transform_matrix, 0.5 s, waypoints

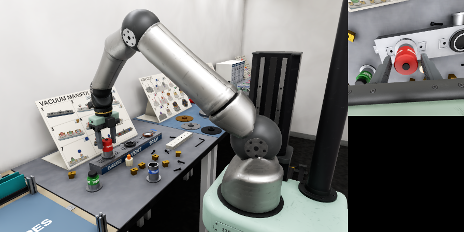R -4 -574 100, 0 0 -100, -100 8 0, 55. Base. Camera 582 109 494, -81 -50 -31, -53 85 -1
matrix: -0.078 -0.997 -0.001 -0.004 -0.997 0.078 0.000 -0.574 0.000 0.001 -1.000 0.100; gripper: 0.055
base: 0.000 0.000 0.000

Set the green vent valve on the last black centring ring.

matrix: -0.069 -0.998 0.000 0.016 -0.998 0.069 -0.003 -0.564 0.003 0.000 -1.000 0.152
